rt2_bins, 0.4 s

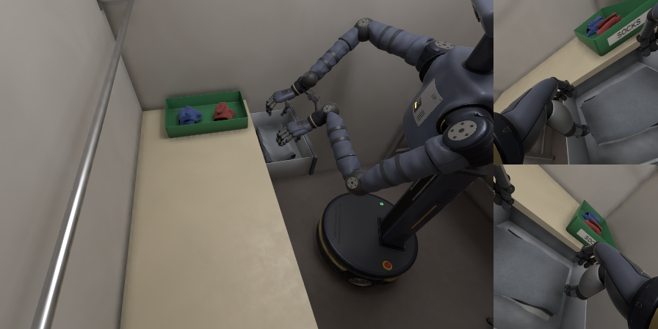R 634 -196 821, 22 8 -97, 88 41 24, 52, tips 15 13 124, 21 80 125, 4 81 125, -13 81 122, -28 81 109. L 550 -22 822, 24 0 -97, -88 -41 -22, 73, tips 15 -2 124, 21 -91 125, 5 -91 125, -13 -91 122, -28 -92 108. Base. Camera 521 836 1636, 16 -63 -76, -97 -25 0

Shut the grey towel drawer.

0 99 154 134 137 107 110 152 128 129 128 128 125 128 128 125 128 128 124 128 128 126 128 116 146 144 141 120 120 60 128 128 128 128 128 128 128 128 128 128 128 128 128 128 128 128 128 128
